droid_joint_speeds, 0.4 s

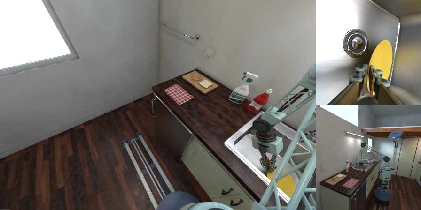R joints 22 59 122 -75 38 91, 471 -393 68, -38 -48 -79, -48 -62 62, 5. Torso joints 220. Base. Head 19 48. Camera 55 235 907, 63 21 -75, 32 -95 0

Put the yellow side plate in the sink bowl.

[-0.04, 0.11, -0.06, -0.03, -0.01, 0.09, 1.00, 0.000, 0.000, 0.000, 0.000, 0.00, 0.00]
